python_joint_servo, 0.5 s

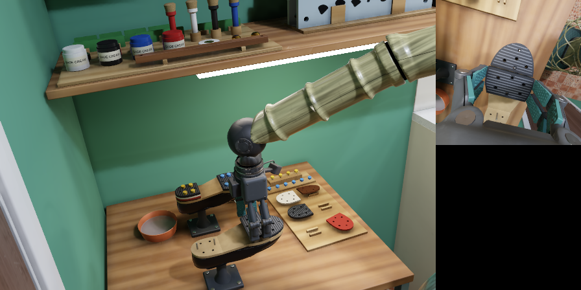R joints 155 -5 51 101 -18 -60 151, 537 222 164, -1 0 -100, -100 3 1, 87. Torso joints 401. Base. Camera -201 464 792, 86 -20 -46, -28 -96 -10
arm.servo_j([2.710, -0.095, 0.894, 1.771, -0.314, -1.045, 2.628])
arm.gripper.move(0.087)
torso.move(0.401)
base.move(0.000, 0.000, 0.000)

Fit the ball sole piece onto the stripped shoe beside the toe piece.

arm.servo_j([2.701, -0.104, 0.893, 1.774, -0.316, -1.028, 2.632])
arm.gripper.move(0.084)
